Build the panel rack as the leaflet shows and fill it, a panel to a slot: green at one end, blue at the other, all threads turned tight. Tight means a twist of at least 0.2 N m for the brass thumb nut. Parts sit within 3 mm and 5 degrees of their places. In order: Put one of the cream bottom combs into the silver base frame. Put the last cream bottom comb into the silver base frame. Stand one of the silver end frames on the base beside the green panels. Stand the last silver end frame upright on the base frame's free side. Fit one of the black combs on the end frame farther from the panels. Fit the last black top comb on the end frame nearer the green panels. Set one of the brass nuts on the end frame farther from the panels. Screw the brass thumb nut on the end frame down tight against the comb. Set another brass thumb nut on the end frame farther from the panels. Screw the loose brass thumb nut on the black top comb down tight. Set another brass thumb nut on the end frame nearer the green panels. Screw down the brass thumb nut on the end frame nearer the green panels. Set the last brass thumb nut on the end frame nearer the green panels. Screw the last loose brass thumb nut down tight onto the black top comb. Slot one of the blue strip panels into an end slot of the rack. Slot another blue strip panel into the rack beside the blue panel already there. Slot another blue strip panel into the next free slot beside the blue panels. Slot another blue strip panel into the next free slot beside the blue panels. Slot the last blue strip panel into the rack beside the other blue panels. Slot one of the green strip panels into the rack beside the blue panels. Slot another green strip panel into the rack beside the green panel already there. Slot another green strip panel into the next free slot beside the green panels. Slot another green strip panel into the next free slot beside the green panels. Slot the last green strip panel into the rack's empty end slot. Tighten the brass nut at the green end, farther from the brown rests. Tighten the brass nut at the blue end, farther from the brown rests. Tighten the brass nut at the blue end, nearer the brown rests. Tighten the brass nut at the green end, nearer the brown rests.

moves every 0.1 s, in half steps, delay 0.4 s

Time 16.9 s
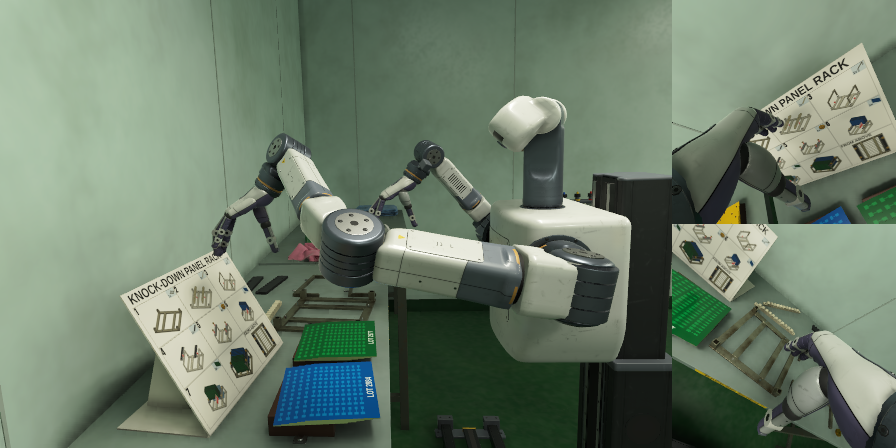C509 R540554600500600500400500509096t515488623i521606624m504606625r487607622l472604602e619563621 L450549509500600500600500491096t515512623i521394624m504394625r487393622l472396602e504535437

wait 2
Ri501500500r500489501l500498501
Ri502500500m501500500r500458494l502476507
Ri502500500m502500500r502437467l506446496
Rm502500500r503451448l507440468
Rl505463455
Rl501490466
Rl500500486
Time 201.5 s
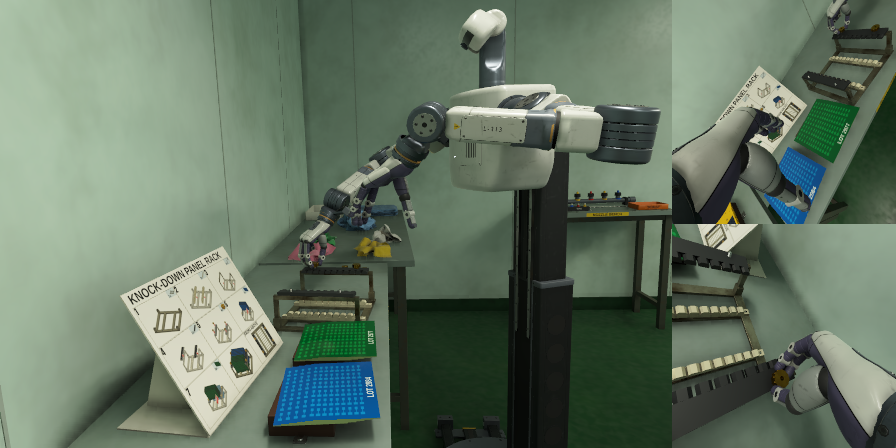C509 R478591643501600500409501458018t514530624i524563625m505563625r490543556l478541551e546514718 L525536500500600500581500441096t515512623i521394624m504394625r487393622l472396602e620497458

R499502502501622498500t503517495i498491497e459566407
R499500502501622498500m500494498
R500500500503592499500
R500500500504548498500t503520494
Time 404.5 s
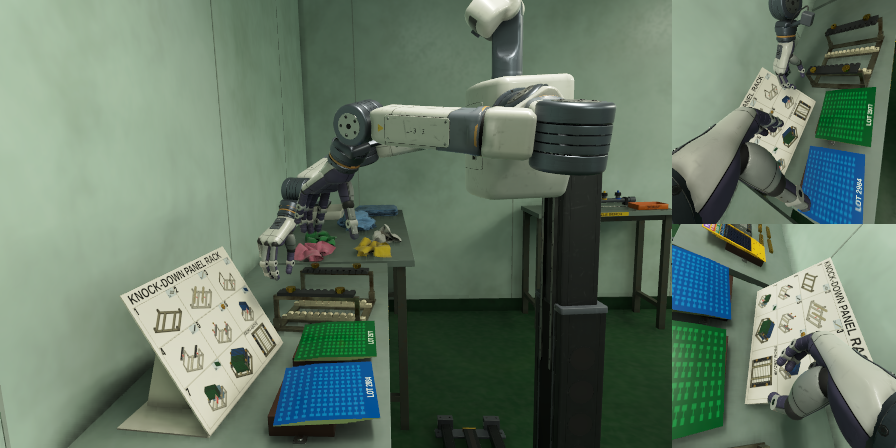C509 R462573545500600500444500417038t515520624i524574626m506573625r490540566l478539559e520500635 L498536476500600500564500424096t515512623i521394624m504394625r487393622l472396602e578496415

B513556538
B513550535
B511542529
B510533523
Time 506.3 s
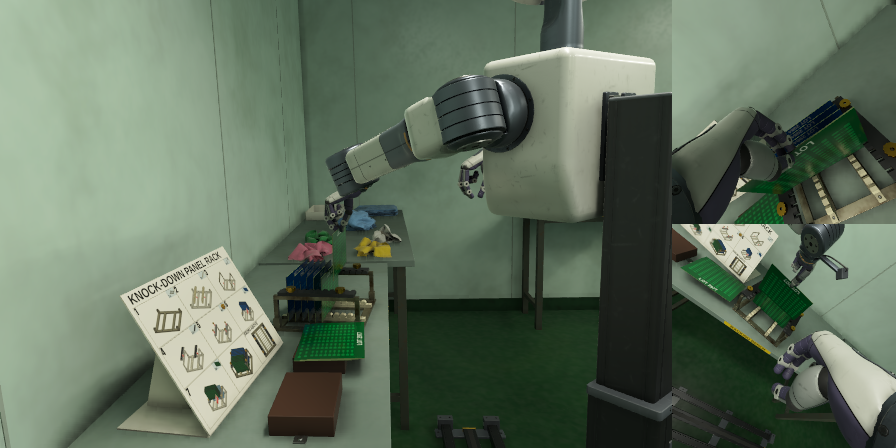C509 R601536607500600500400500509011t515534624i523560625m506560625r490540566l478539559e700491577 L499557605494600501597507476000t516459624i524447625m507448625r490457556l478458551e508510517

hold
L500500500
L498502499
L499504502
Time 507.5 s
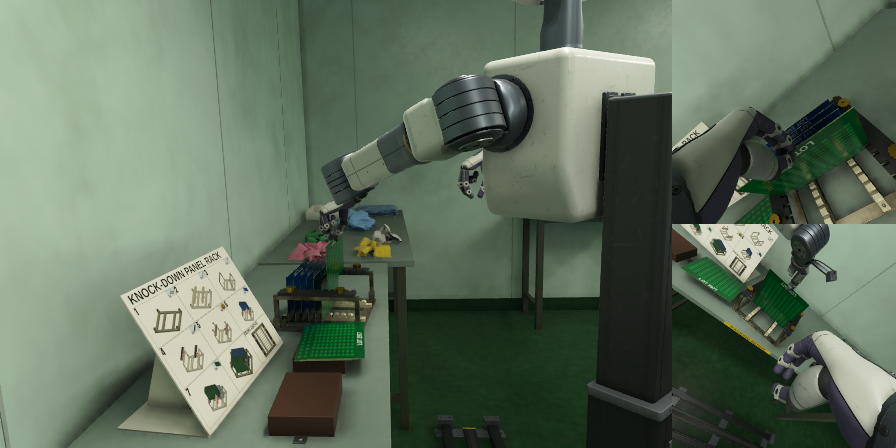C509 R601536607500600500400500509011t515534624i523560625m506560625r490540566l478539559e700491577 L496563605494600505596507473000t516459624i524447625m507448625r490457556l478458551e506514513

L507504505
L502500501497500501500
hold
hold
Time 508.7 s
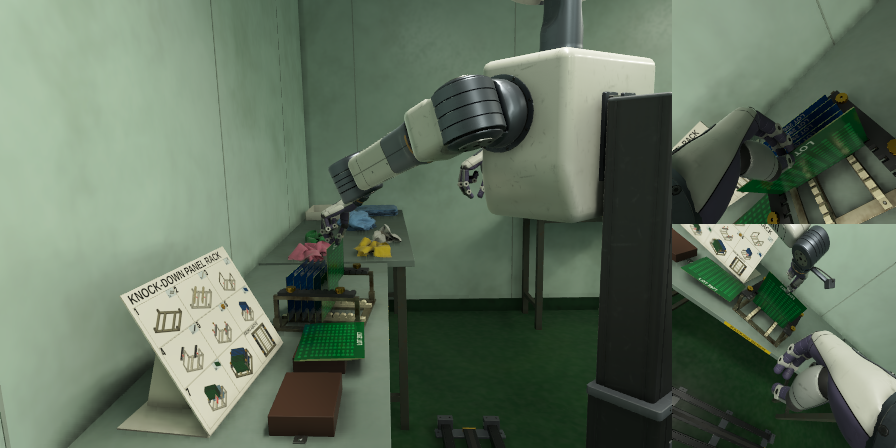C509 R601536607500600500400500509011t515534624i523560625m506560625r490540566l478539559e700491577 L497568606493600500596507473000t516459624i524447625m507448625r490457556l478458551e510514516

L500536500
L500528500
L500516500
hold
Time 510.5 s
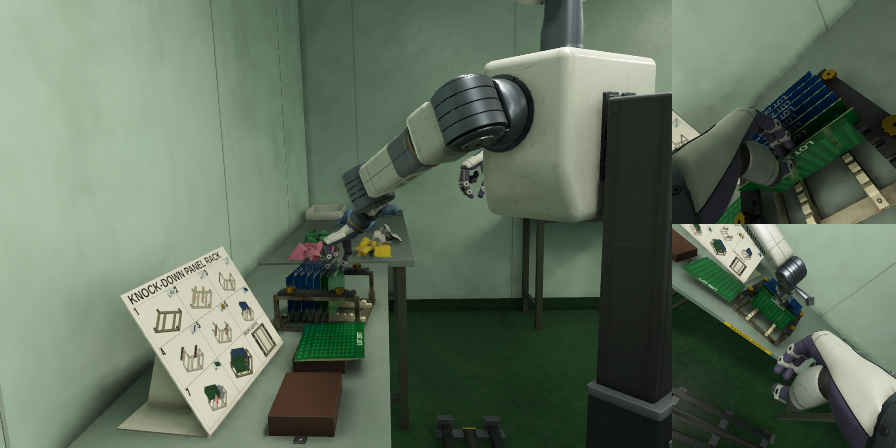C509 R601536607500600500400500509011t515534624i523560625m506560625r490540566l478539559e700491577 L497586606494600501596506473010t515466624i524440625m506442623r490459560l478460554e517519517

L538440480459546465500r500500501l501500502
L535446473455554467500r500501501
L519446457461562471500e467466495
L499442444471568475500r500501501
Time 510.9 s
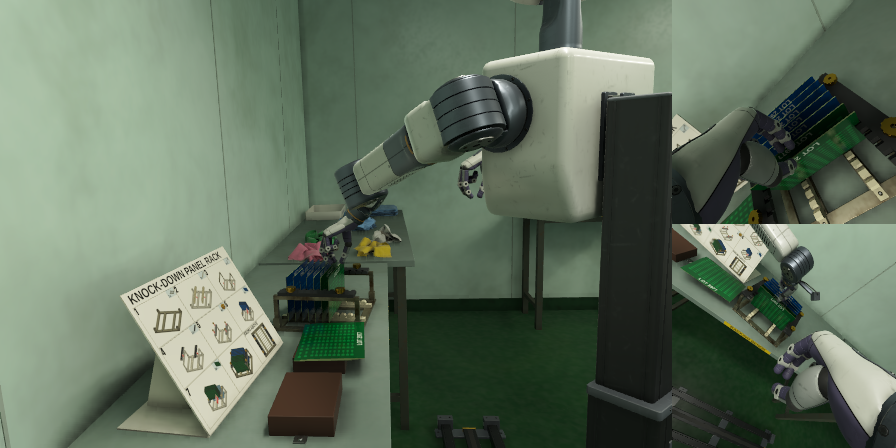C509 R600536607500600500400500509011t515534624i523560625m506560625r490540566l478539559e700491577 L498578605498600496595501469013t515466624i524440626m506435626r490459564l478460557e512516517

L475438427481574478500
L463436416491578477500
L454438411496578478500
L454444411494578481500
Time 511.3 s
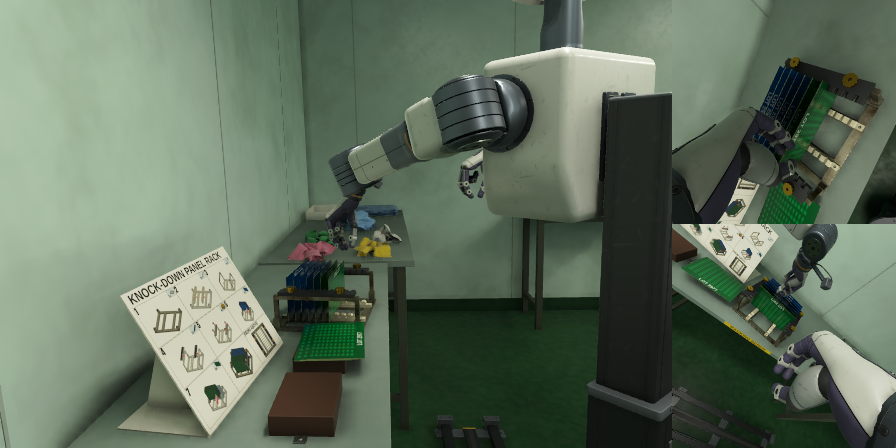C509 R601536607500600500400500509011t515534624i523560625m506560625r490540566l478539559e700491576 L506566598513593466575468442011t515466624i524440626m507439626r490459565l479460559e509509517

L462466421492580487500
L469492428491580496500e458494445
L480528438493578507500e467506449
L488556443499578516500e473518448
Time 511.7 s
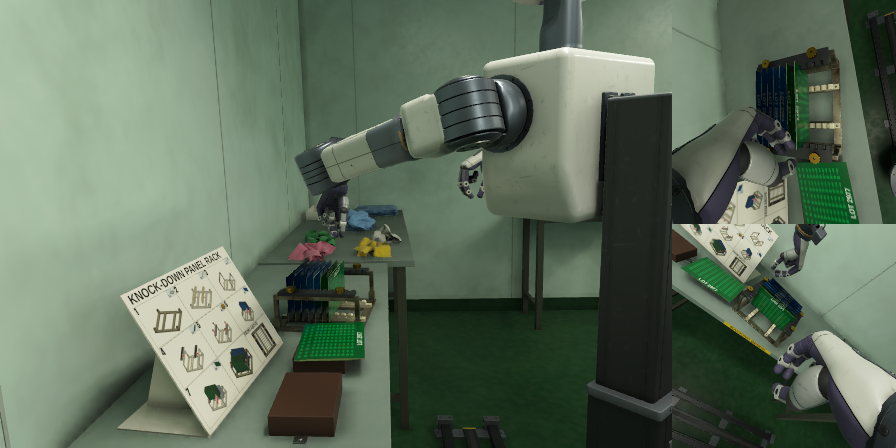C509 R600536607500600500400500509011t515534624i523560625m506560625r490540566l478539559e700491576 L499554582505588453531454417011t515466624i524440626m507440626r490460566l479460559e491507503

L498582450504578519500e477532441
L500592454509576523500
L502600455513576523500
L502600455516576523500
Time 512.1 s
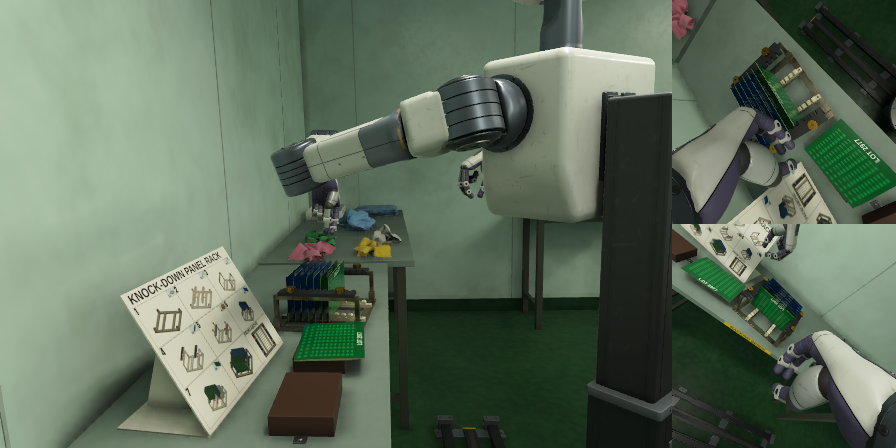C509 R601536607500600500400500509011t515534624i523560625m506560625r490540566l478539559e700491576 L492551567481586452483449416011t515466624i524440626m507440626r490460566l479460559e482506491

L509604451514576522500
L519604448507572522500
L543600444490562525500
L567590441477548530500
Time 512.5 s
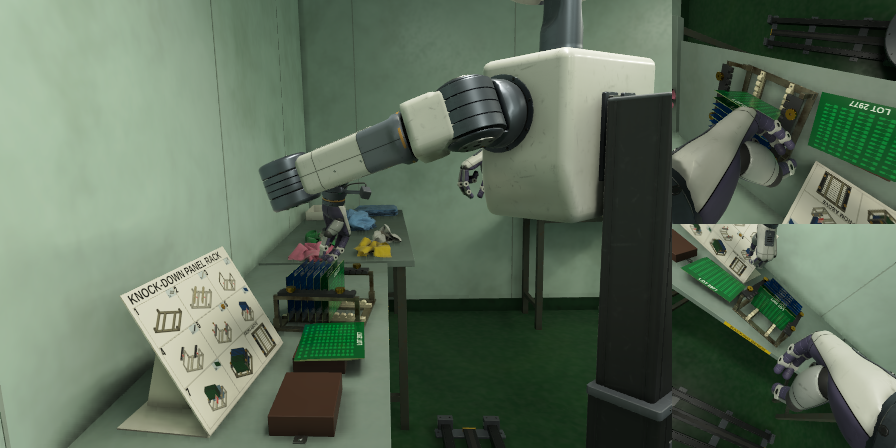C509 R601536607500600500400500509011t515534624i523560625m506560625r490540566l478539559e700491577 L490568559447582476449447432011t515466624i524440626m507440626r490460566l479460559e478513478

L590578443464532538500
L599568447458520547500e561548592
L600562449459512552500m500501500
L589562454466510554500
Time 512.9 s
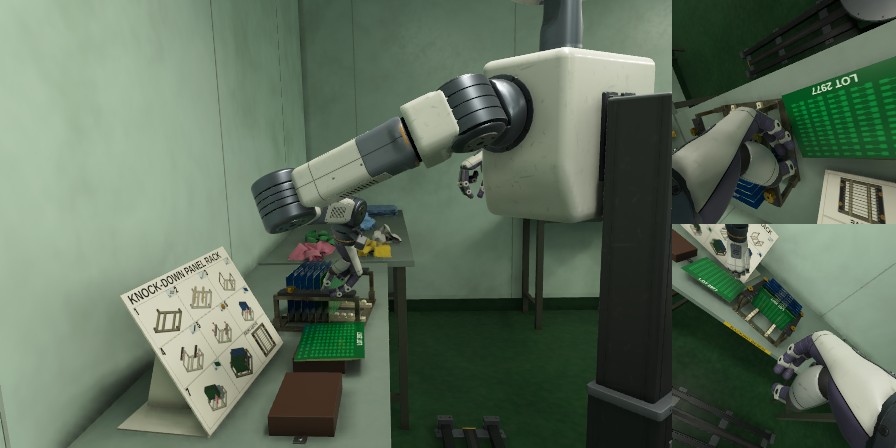C509 R600536607500600500400500509011t515534624i523560625m506560625r490540566l478539559e700491577 L494589549432572510431440460011t515466624i524440626m507440626r490460566l479460559e477520466

L561562467478506546500
L528556483491502535500
L507536493498500521500
hold
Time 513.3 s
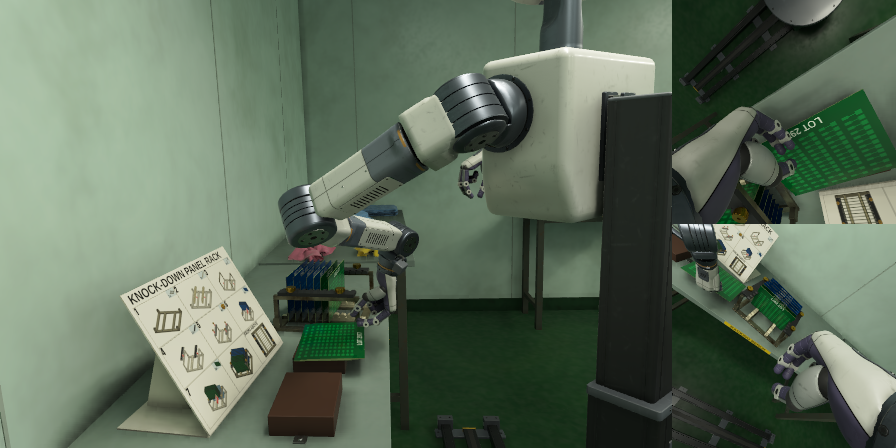C509 R601536607500600500400500509011t515534624i523560625m506560625r490540566l478539559e700491577 L512603538414551507449415491011t515466624i524440626m507440626r490460566l479460559e488530481

hold
hold
hold
L484502501t500503500i500496500m500496500
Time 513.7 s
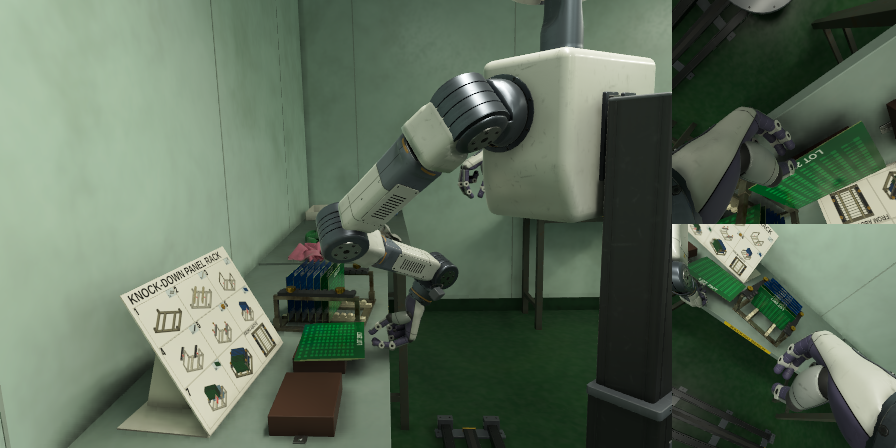C509 R601536607500600500400500509011t515534624i523560625m506560625r490540566l478539559e700491577 L520612534404528505472404501011t515466624i524440626m507440626r490460566l479460559e502539491

L472502502
L466502501
L470502501
L482500502
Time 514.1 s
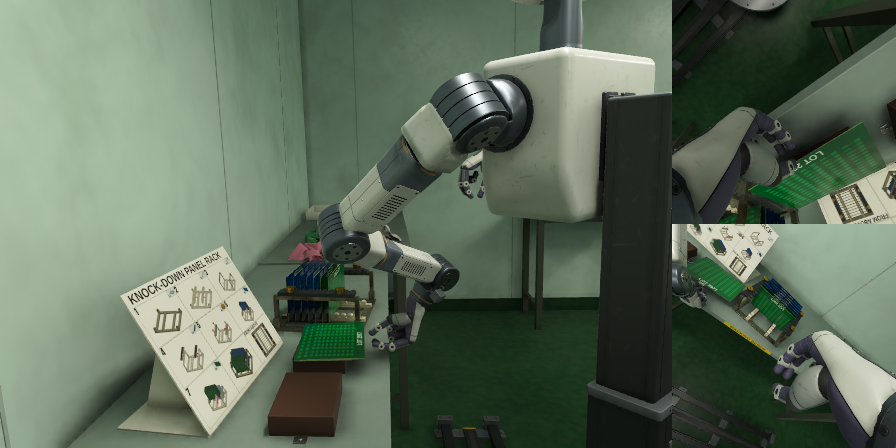C509 R601536607500600500400500509011t515534624i523560625m506560625r490540566l478539559e700491577 L519613534404528505472404501011t515466624i524440626m507440626r490460566l479460559e502540491

hold
L500500500
hold
hold
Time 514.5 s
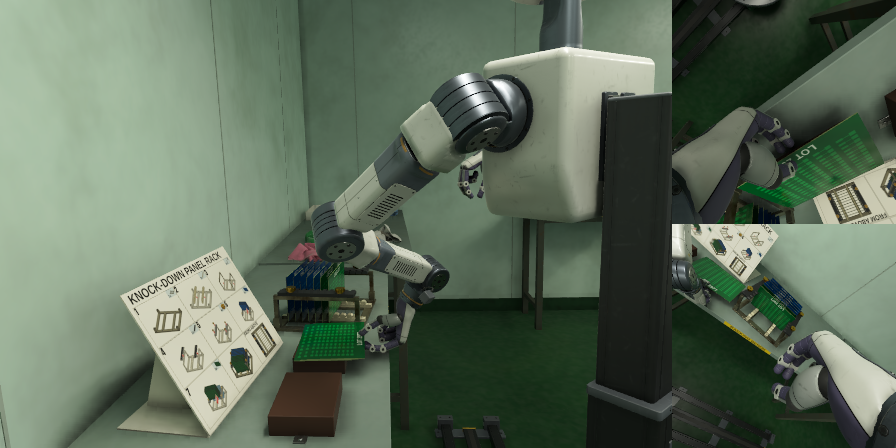C509 R601536607500600500400500509011t515534624i523560625m506560625r490540566l478539559e700491577 L513613534404528505472404501018t515469624i524436626m507437626r490460566l479460559e499538489

hold
Lt500495500i499506500m500506500
hold
Lt500495500i500506499m500506499
Lt500496500i500506499m500506499
Lt500496500i500505500m500506500
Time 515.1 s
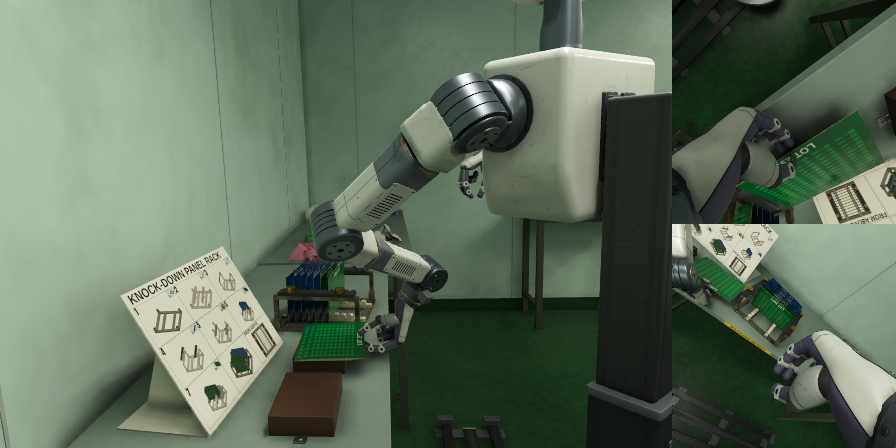C509 R601536607500600500400500509011t515534624i523560625m506560625r490540566l478539559e700491577 L513613534404528505472404501017t515469624i524437626m507437626r490460566l479460559e499538489

Lt500496500i500504500m500505500
Lt500496500i500504500m500504500
Lt500497498i500502499m499503498
Lt501489496i498505498m499506497r500499498l500500498
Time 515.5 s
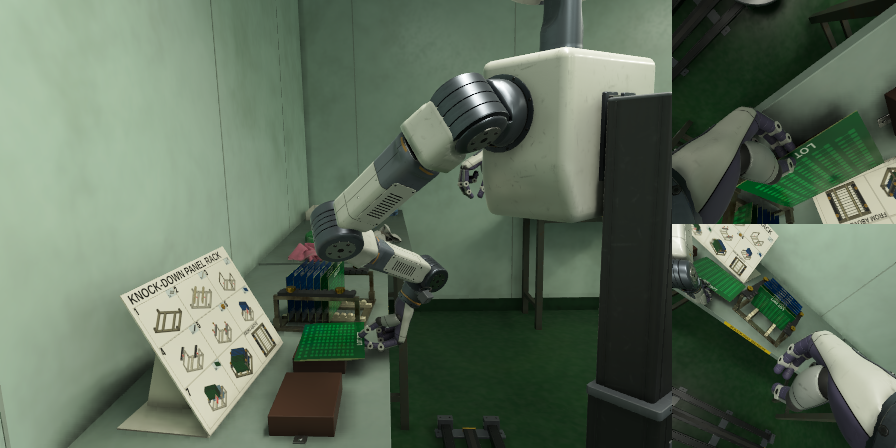C509 R601536607500600500400500509011t515534624i523560625m506560625r490540566l478539559e700491577 L513613534404528505472404501003t515463624i524445625m507445625r490460566l479460559e499538489

Lt502481492i497508496m499509495r500500497
L500496500499500497500t502480491i498509496m499509494r500500497l501500497
L496472499499500484500t502480492m499510494r500500497
L490446500498500467500t502481492i498509496r500500497l501499498
L482426502497500452500r500500497l500500498
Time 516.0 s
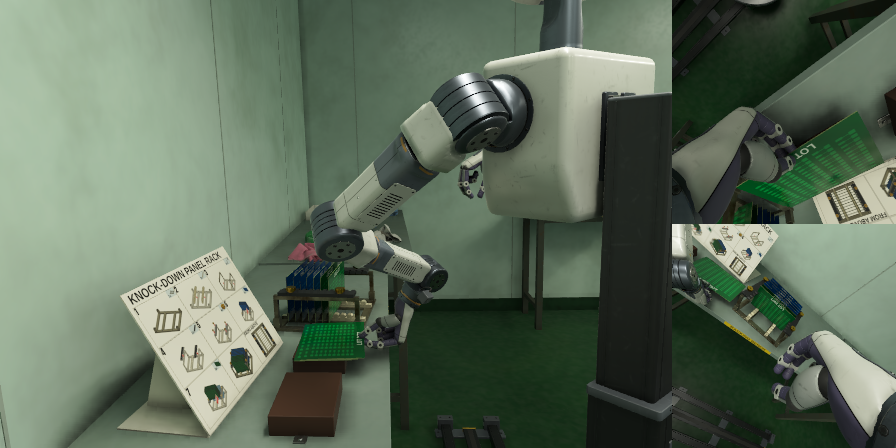C509 R601536607500600500400500509011t515534624i523560625m506560625r490540566l478539559e700491577 L513613534404528505472404501000t515461624i524448625m506448625r490460565l479460559e499538489

L473416501495498443500m499510495r500500497l500500498
L463416501497498440500
L457424502497500440500r500499497l500499498
L449430504496500439500
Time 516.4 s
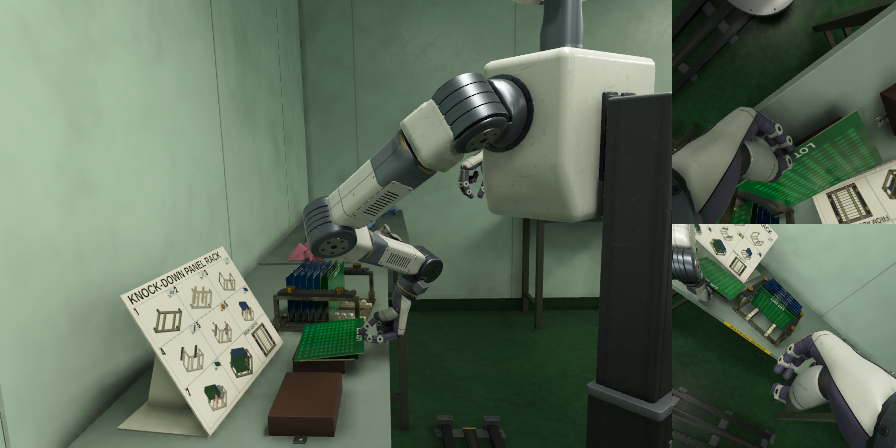C509 R601536607500600500400500509011t515534624i523560625m506560625r490540566l478539559e700491577 L512608534408538505462407502000t515459623i524448625m506448625r490460562l479460556e493534486

L445434506496498439500
L443432509497492440500r500499499l500499498
L448430513501480445500e480466462
L465426522503456461500
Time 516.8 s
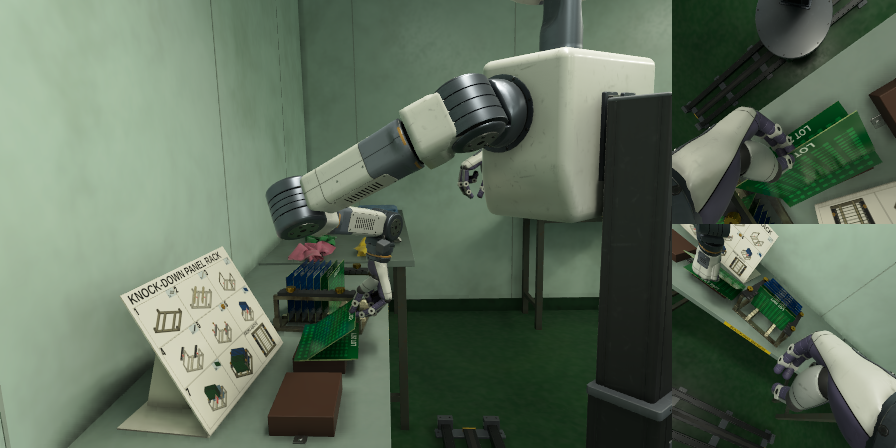C509 R601536607500600500400500509011t515534624i523560625m506560625r490540566l478539559e700491576 L507594534430571504429430504000t515459623i523448625m507448625r490460558l479460553e479522472

L486424531503434478500r499499499
L502426536503422488500
L505426535504420491500
L506432538506420492500
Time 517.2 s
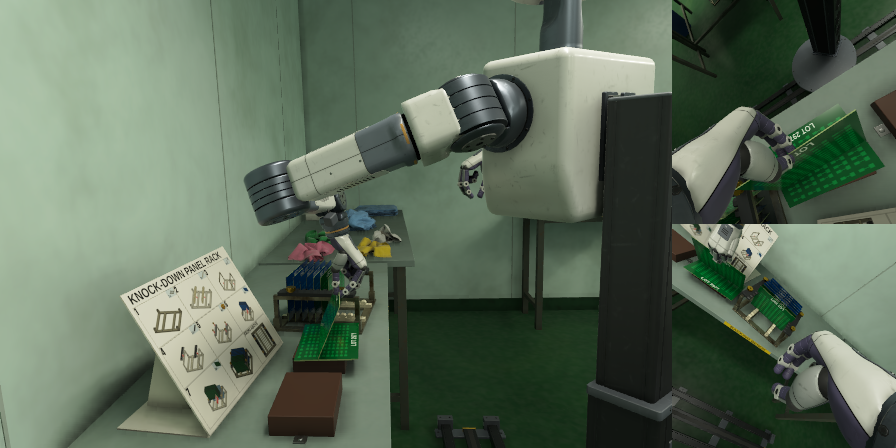C509 R601536607500600500400500509011t515534624i523560625m506560625r490540566l478539559e700491576 L497581535464593500407464500000t515460624i523448625m507449625r490458557l478458551e473514462

L504440544506420492500e493480495
L506450552507418493500e495482504
L509458562509420494500
L513466569511418495500
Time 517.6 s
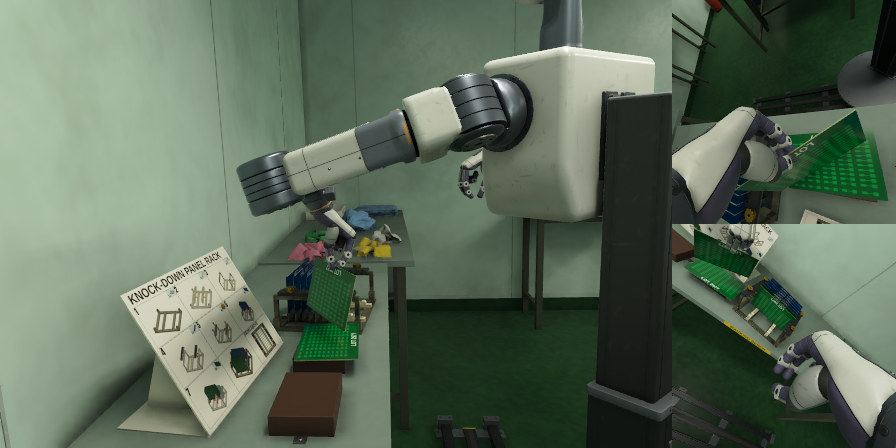C509 R601536607500600500400500509011t515534624i523560625m506560625r490540566l478539559e700491577 L497566542479597488415476453000t515460624i523448625m507449625r490458556l478458551e472510459

L514472572509418497500
L514478575511418498500
L514482575512420501500
L514488575512418501500
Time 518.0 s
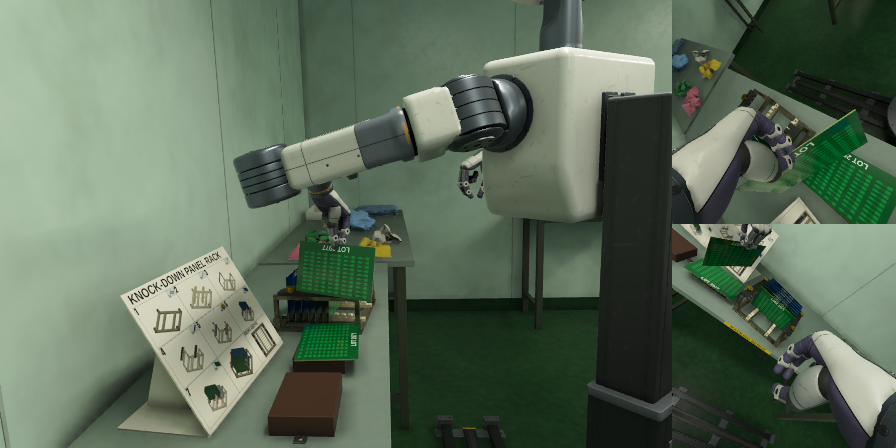C509 R601536607500600500400500509011t515534624i523560625m506560625r490540566l478539559e700491577 L498556552492599485452483414000t515460624i523448625m507449625r489458556l478458551e471507460

L516492576511418502500
L515498578509418504500e544508595
L516500579510418507500e556504606
L516502579509418508500e569502612
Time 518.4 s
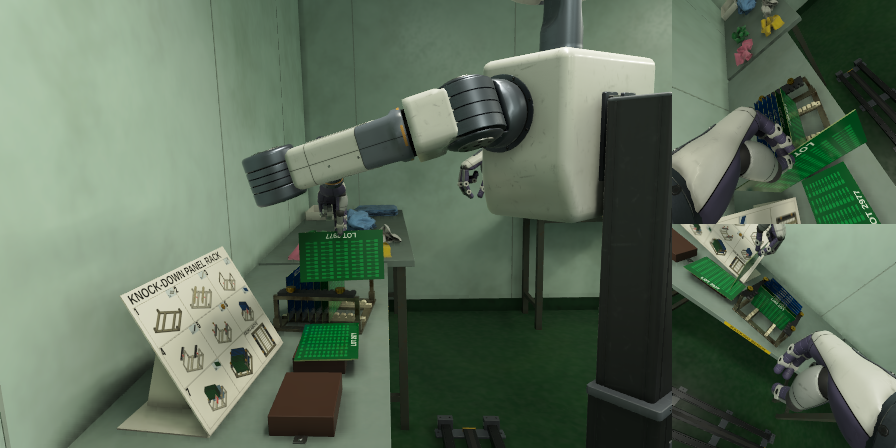C509 R601536607500600500400500509011t515534624i523560625m506560625r490540566l478539559e700491577 L501551567500600490506490401000t515460624i523448625m507449625r489458556l478458551e473508470

L518504580506418509500
L517504577506420509500
L516506572503424509500
L514516553502442508500
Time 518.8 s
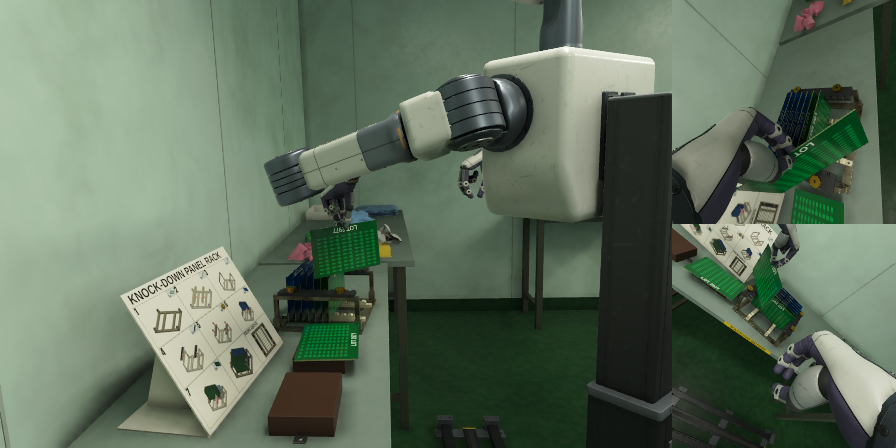C509 R601536607500600500400500509011t515534624i523560625m506560625r490540566l478539559e700491577 L504550583502600498558497419000t515460624i523448625m507449625r489458556l478458551e481510488

L510524536501460506500
L501520516501480503500
L499510504
hold
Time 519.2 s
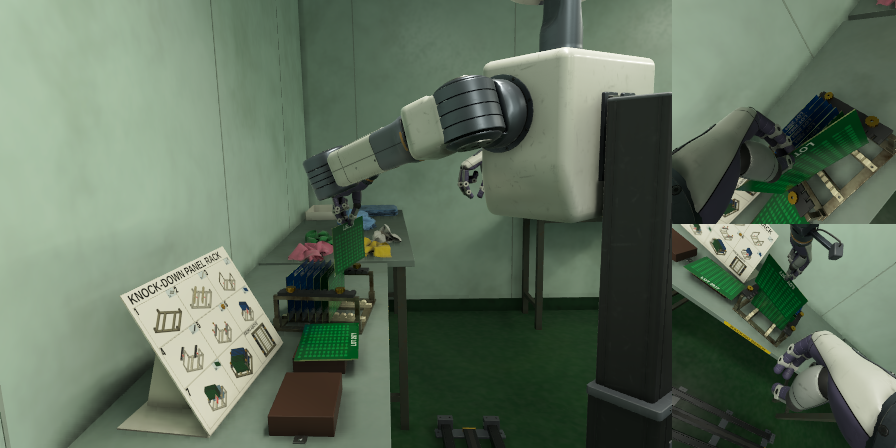C509 R601536607500600500400500509011t515534624i523560625m506560625r490540566l478539559e700491577 L507551599496600502592504461000t515460624i523448625m507449625r489458556l478458551e500510510

hold
hold
L483510503500502500500
L465522505500504500500
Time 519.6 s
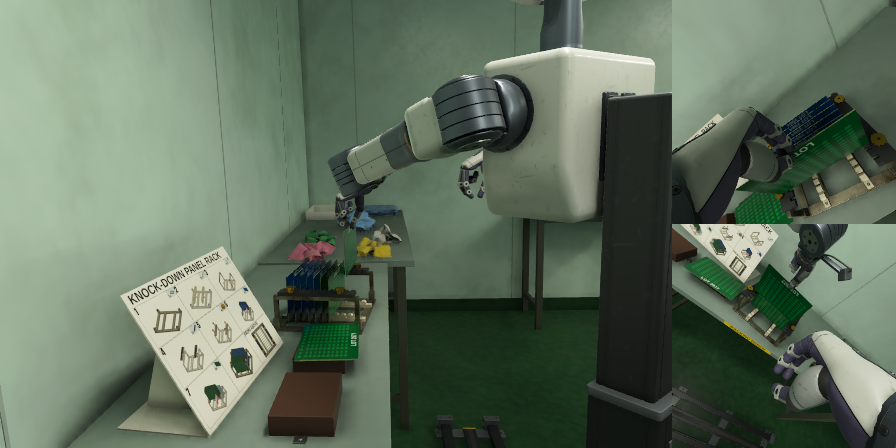C509 R601536607500600500400500509011t515534624i523560625m506560625r490540566l478539559e700491577 L508554603494600502597507479000t515460624i523448625m507449625r489458556l478458551e510510517

L458532501504504498500
L469532496509504497500
L482522495
hold
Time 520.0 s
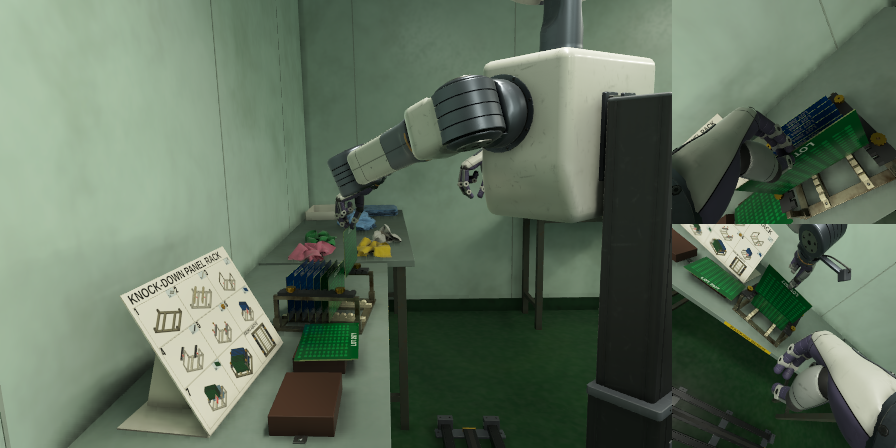C509 R601536607500600500400500509011t515534624i523560625m506560625r490540566l478539559e700491577 L507555604493600502597507478000t515460624i523448625m507449625r489458556l478458551e509510517

hold
hold
hold
L502502501
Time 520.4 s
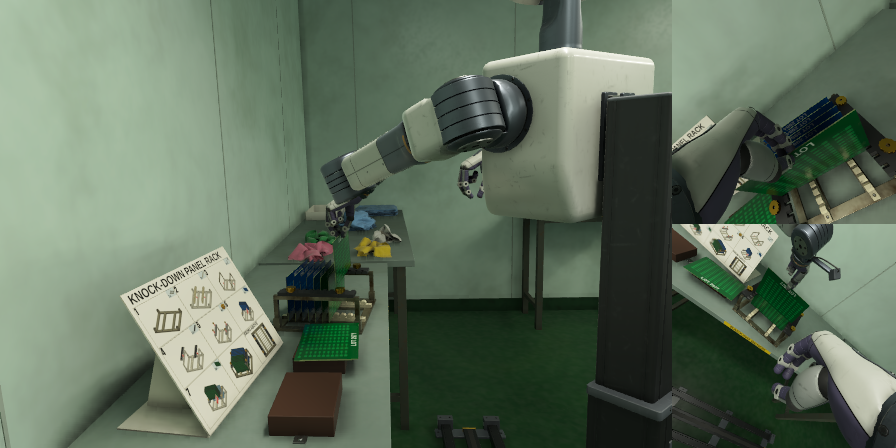C509 R600536607500600500400500509011t515534624i523560625m506560625r490540566l478539559e700491577 L500561603495600506597506476000t515460624i523448625m507449625r489458556l478458551e506514513

L501506503503502499500e497496501
L503510502
L500512500
L501510498
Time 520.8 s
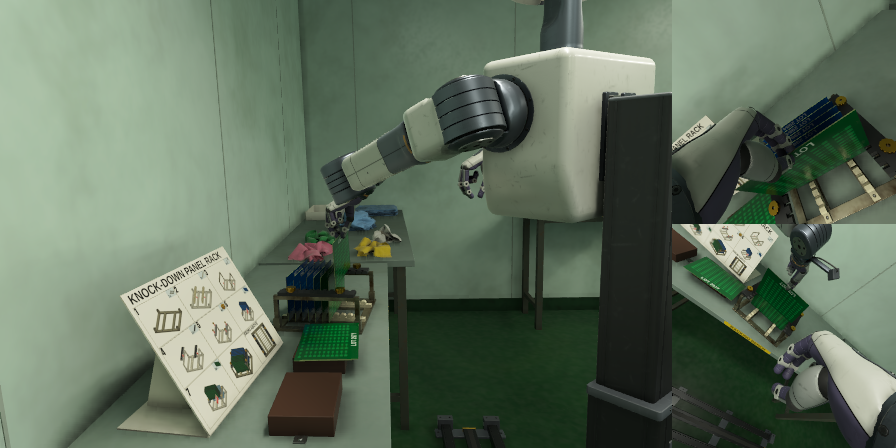C509 R601536607500600500400500509011t515534624i523560625m506560625r490540566l478539559e700491577 L501561604495600506597506476000t515460624i523448625m507449625r489458556l478458551e506514513

L499508497
L500506500497500501500
L501506506493500503500
L504504508492500502500
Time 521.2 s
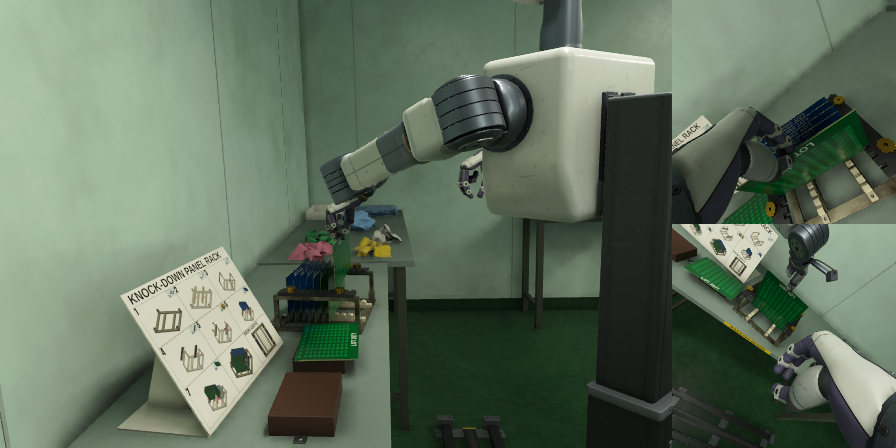C509 R601536607500600500400500509011t515534624i523560625m506560625r490540566l478539559e700491577 L501562604495600507597507475000t515460624i523448625m507449625r489458556l478458551e506514513

L505504506
hold
L502502501
hold
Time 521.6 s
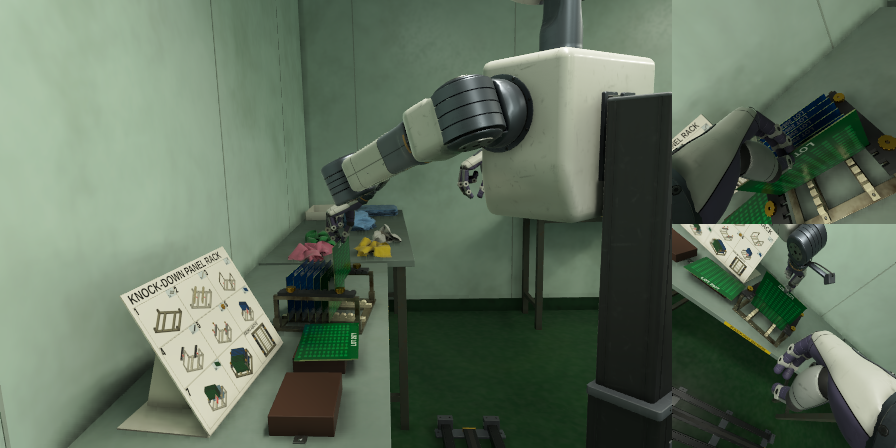C509 R600536607500600500400500509011t515534624i523560625m506560625r490540566l478539559e700491577 L501564604495600505597507475000t515460624i523448625m507449625r489458556l478458551e507514514

Li499508497r500499500
hold
hold
hold
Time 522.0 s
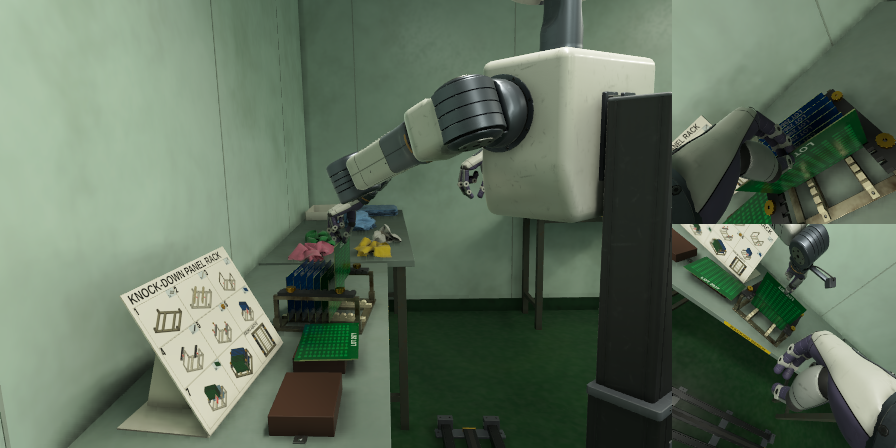C509 R601536607500600500400500509011t515534624i523560625m506560625r490540566l478539559e700491577 L501565605494600503597506475000t515460624i523448625m507449625r489458556l478458551e509514516

hold
hold
hold
L498522499497500501500
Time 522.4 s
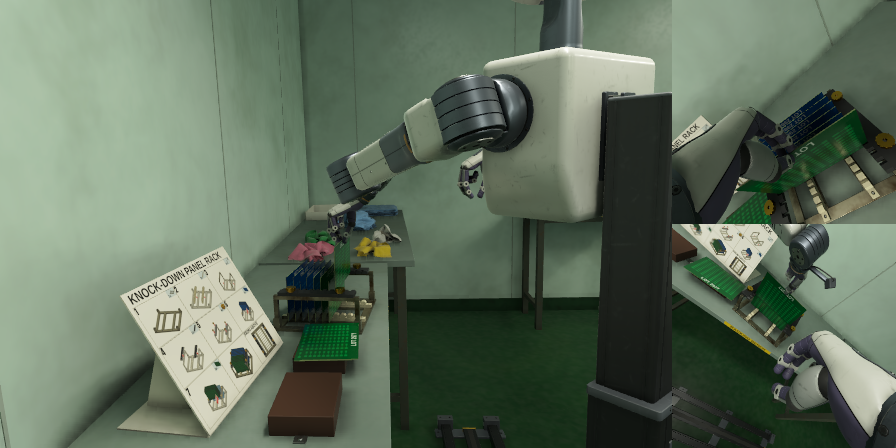C509 R601536607500600500400500509011t515534624i523560625m506560625r490540566l478539559e700491577 L502565605494600503597506475000t516460624i524448625m507449625r490457556l478458551e509514516

L498546499
L500568500
L500572500
L501566498e518518502
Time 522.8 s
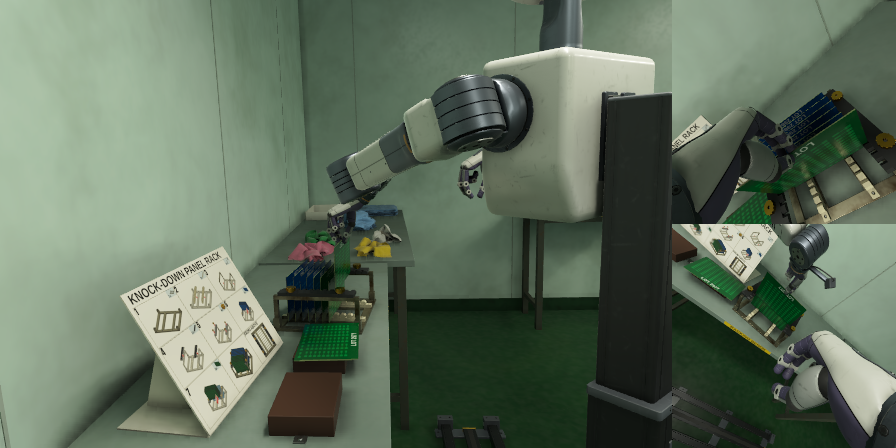C509 R601536607500600500400500509011t515534624i523560625m506560625r490540566l478539559e700491577 L501565605494600503597506475000t516460624i524448625m507449625r490457556l478458551e509514516

L500552500e514504507
L500536500e510500507
L500528500
L501516498
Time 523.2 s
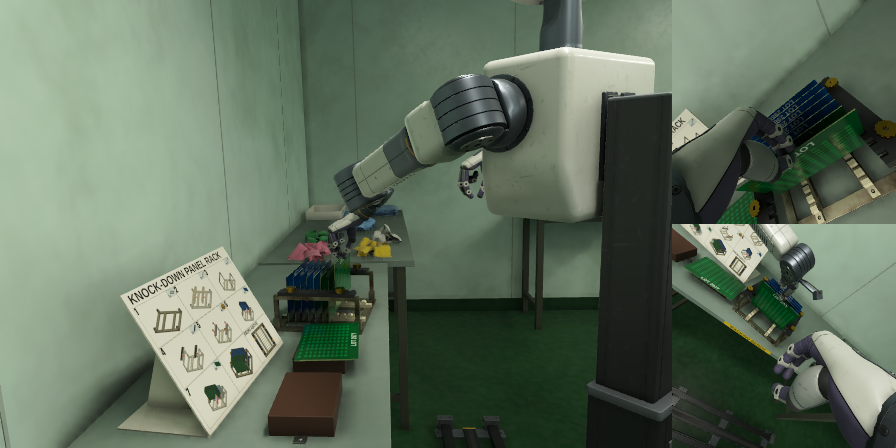C509 R601536607500600500400500509011t515534624i523560625m506560625r490540566l478539559e700491577 L501578605494600501597506475000t516460624i524448625m507449625r490457556l478458551e513518516

L500506500
hold
hold
Lt501486495i498506498m499507497
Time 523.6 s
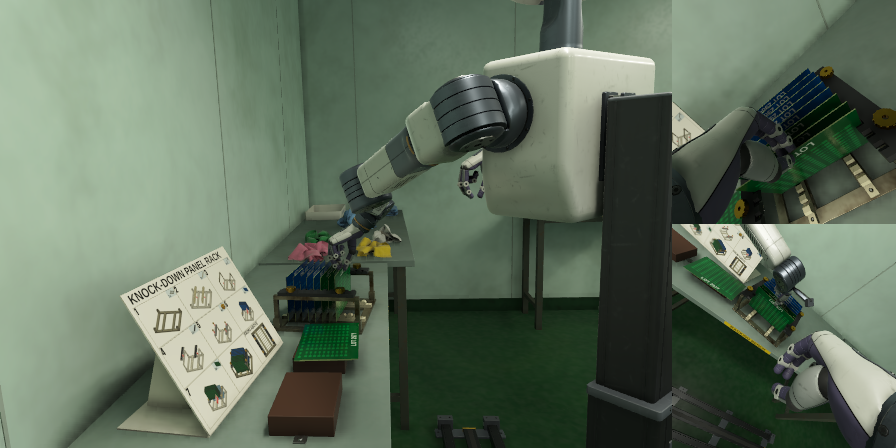C509 R601536607500600500400500509011t515534624i523560625m506560625r490540566l478539559e700491577 L501586605494600502597506475000t516460624i524448625m507449625r490457556l478458551e515519517

Lt500495498i499502499m499502499
L500502500t500501500i500499500m500499500
Lt500503500i500497500m500497500
Lt500504500i501495500m501495500
hold
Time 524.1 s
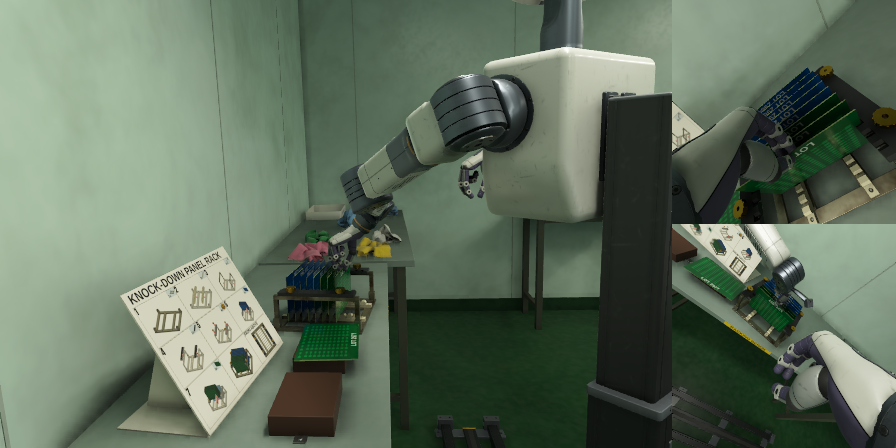C509 R601536607500600500400500509011t515534624i523560625m506560625r490540566l478539559e700491577 L501586605494600502597506475000t516460624i524448625m507449625r490457556l478458551e516520517

Lt500501500m500495501
Li500499500m500495501
L499498502m500495501
L500476500498500499500m501495502
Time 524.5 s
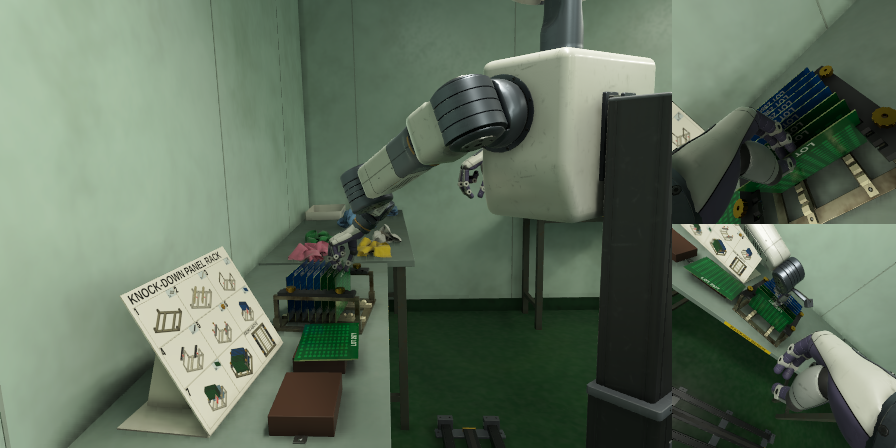C509 R601536607500600500400500509011t515534624i523560625m506560625r490540566l478539559e700491577 L501586605494600502597506475004t515464624i525444625m507447624r490457556l478458551e516520517

L506450499496504495500m501495502
L517436492482518483500i500498500m500497501r500501502l500501502
L529436486469534471500t500501500i499498500m499499500r500503504l500501503
L535442480458546466500r500502506l501502506
L530448474455554467500r500501504l501501504
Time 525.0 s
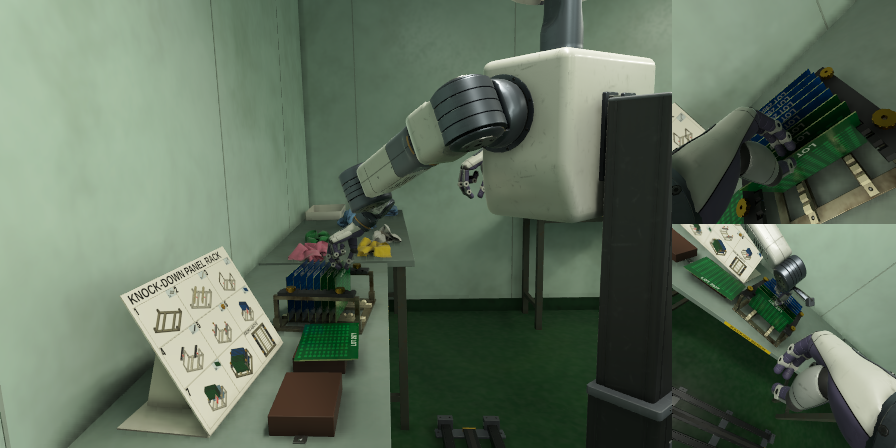C509 R601536607500600500400500509011t515534624i523560625m506560625r490540566l478539559e700491577 L502583605495600501597506474008t515464624i525442625m507441625r490457556l478458551e515519517

L514448461460562470500
L494442448471568475500t500501500r500500502l500500502e443472471
L472438430483574479500e415480444
L455436421490576479500r500500502e405480426
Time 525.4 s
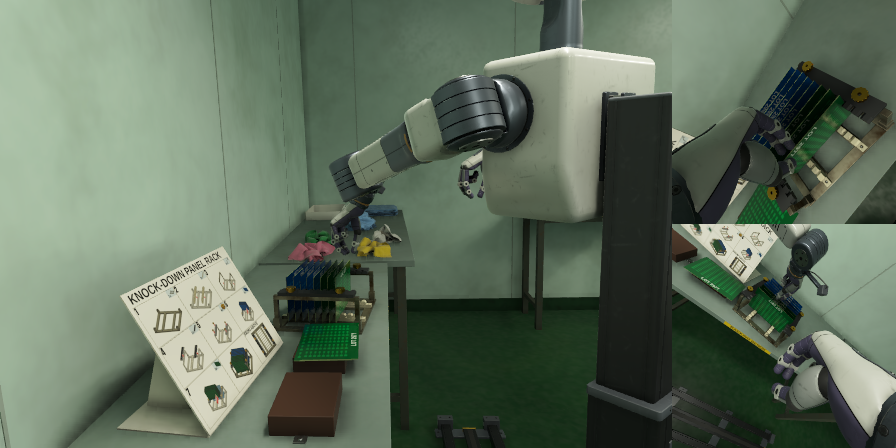C509 R601536607500600500400500509011t515534624i523560625m506560625r490540566l478539559e700491577 L508571600511597478586480454010t515465624i524441625m507440625r490460561l478460555e510513517

L445440414493578478500r500500502l501500502
L444444416494578481500r500500502
L451464423492578487500
L461488430492578494500
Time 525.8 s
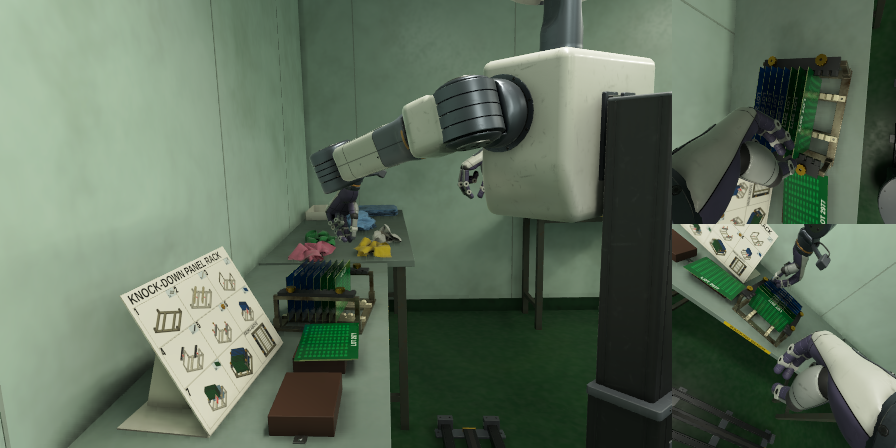C509 R601536607500600500400500509011t515534624i523560625m506560625r490540566l478539559e700491577 L506559589509589456551458425011t515466624i524441625m506440625r490460564l478460558e500507512

L472522438494578505500
L481550443498578513500l500501500
L489578452504578519500
L494592455509576523500
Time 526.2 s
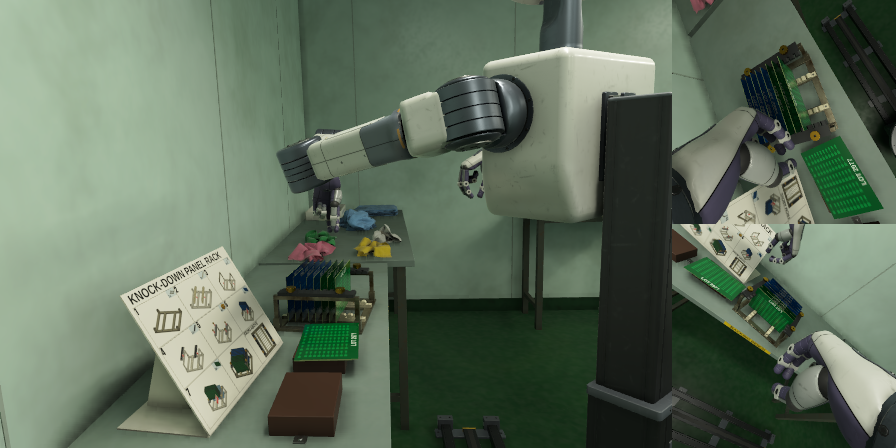C509 R601536607500600500400500509011t515534624i523560625m506560625r490540566l478539559e700491576 L495549572493587451501451413011t515466624i524441625m506440625r490460566l479460559e485505496

L498598457513574523500e480532430
L499600456516574523500e480528426
L504604452514576522500
L513606446507574522500
